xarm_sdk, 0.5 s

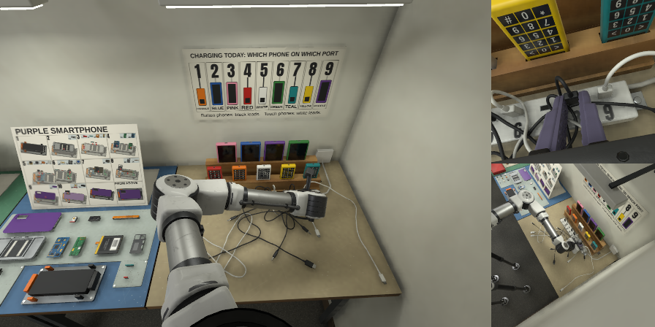R 783 -207 50, 73 -1 -69, -1 -100 1, 15. Base. Head -3 44. Camera 252 -4 723, 72 -3 -69, -5 -100 0
arm.set_servo_cartesian([783.3, -206.7, 50.3, 179.5, -46.5, 0.0])
arm.set_gripper_position(114)
base.move(0.0, 0.0, 0.0)
head.move(-2.7, 43.9)

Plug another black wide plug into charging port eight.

arm.set_servo_cartesian([783.3, -206.8, 49.2, 179.5, -46.4, 0.0])
arm.set_gripper_position(230)
